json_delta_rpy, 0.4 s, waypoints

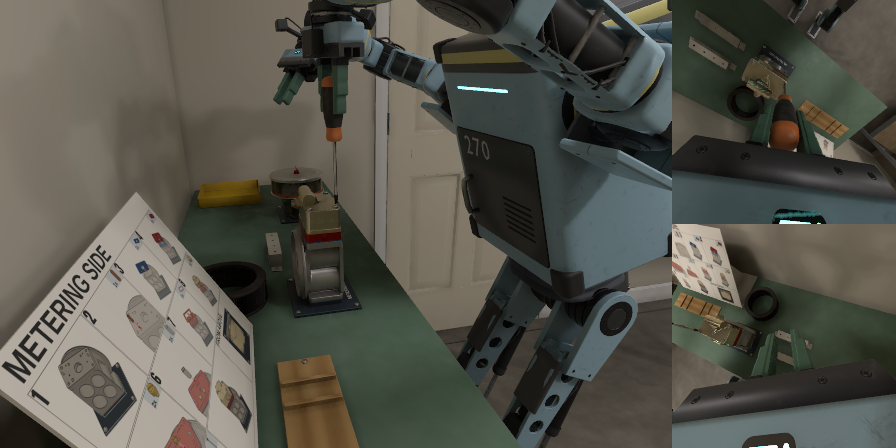R 466 -282 1211, 54 35 -77, 54 -84 0, 20. L 412 24 1216, 0 -1 -100, -36 93 -1, 29. Base. Camera 556 734 1276, -19 -92 -35, -98 21 -3

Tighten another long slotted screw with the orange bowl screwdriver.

{"right": {"position": {"x": 0.3, "y": -0.2, "z": 1.3}, "rotation": {"roll": 0.0, "pitch": -0.1, "yaw": 0.0}}, "left": {"position": {"x": 0.7, "y": -0.3, "z": 1.1}, "rotation": {"roll": -0.7, "pitch": 0.5, "yaw": 55.3}, "grip": 0.10}, "base": {"forward": 0.1, "left": 0.0, "turn_left": 0.0}}
